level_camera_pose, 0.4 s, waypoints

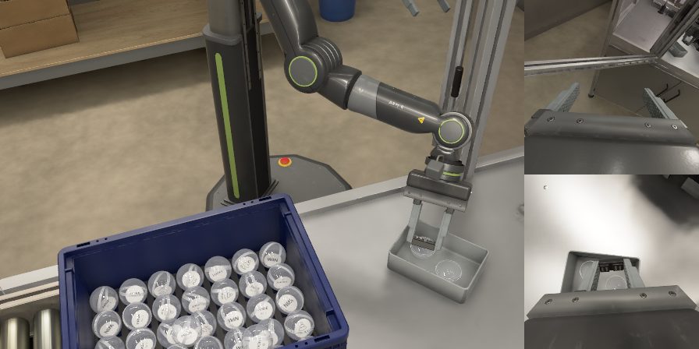R 245 889 728, -25 82 -52, -91 -1 42, 41. L 402 852 1501, 36 45 -81, -83 -24 -51, 110. Camera 982, -5 69 72, 100 7 0
R561722432475582448409499542041 L601713625536545419417476449110

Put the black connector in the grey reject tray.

R562726432477584451409499542031
